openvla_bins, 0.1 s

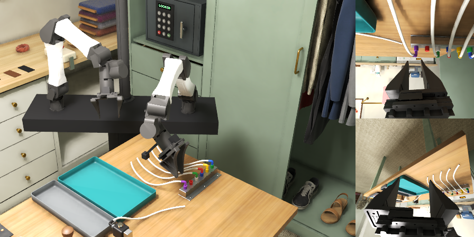R -282 -12 1858, 5 100 0, 100 -5 6, 75. L 1 193 1598, 61 78 -11, 55 -32 77, 31. Camera 1056, 2 -86 -50

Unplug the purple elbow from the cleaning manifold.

128 128 128 128 128 128 255 129 130 127 130 129 128 106
